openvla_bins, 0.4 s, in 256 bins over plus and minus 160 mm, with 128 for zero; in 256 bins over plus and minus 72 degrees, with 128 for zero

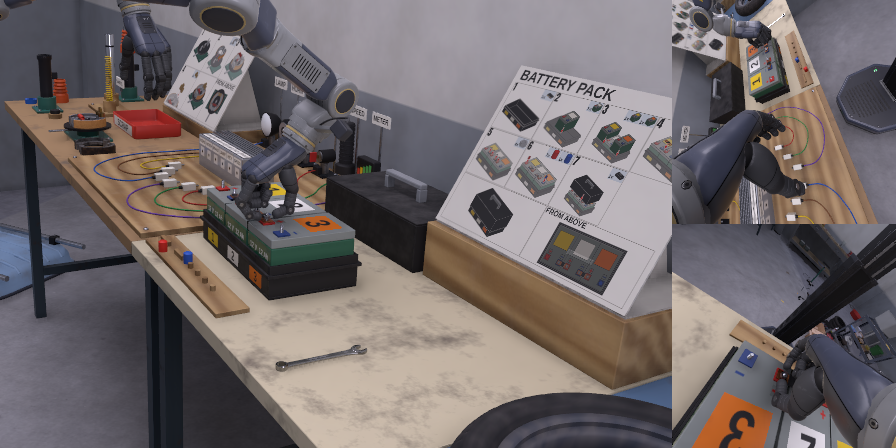R -116 -6 1323, -6 94 32, -90 8 -42, 8, tips 18 31 107, 18 64 108, 6 43 74, -9 41 66, -21 39 59. L -409 -288 1641, -24 84 48, -68 -50 54, 85, tips 15 3 124, 21 -97 125, 4 -97 125, -12 -98 122, -27 -94 107. Base. Camera 534, 6 -94 -32

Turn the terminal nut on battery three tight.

127 128 129 128 128 128 21 128 128 128 128 128 128 128 128 128 128 128 128 128 128 128 128 128 128 128 128 128 226 128 128 128 128 128 128 128 128 128 128 128 128 128 128 128 128 128 128
